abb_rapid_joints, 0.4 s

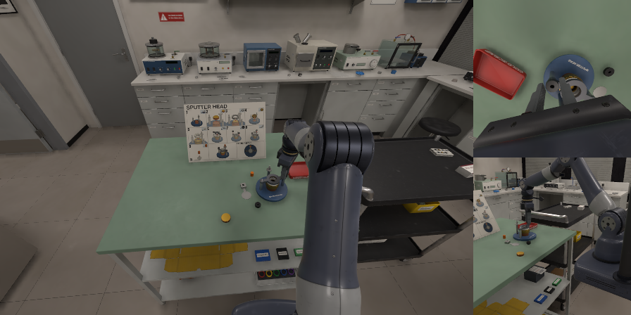R joints 3 47 64 0 69 118, 609 -28 95, 0 -1 -100, -86 51 0, 31. Torso joints 499. Base. Head 3 40. Camera 26 157 674, 76 3 -65, 4 -100 0
MoveAbsJ [2.9,46.7,63.9,-0.3,69.4,118.1], vmax, fine, tool0;
g_MoveTo 30.9;
Set_torso [499.4];
Set_base [0.0,0.0,0.0];
Set_head [2.5,40.3];

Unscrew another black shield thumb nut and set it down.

MoveAbsJ [2.9,46.8,63.9,-0.4,69.4,158.5], vmax, fine, tool0;
g_MoveTo 19.9;
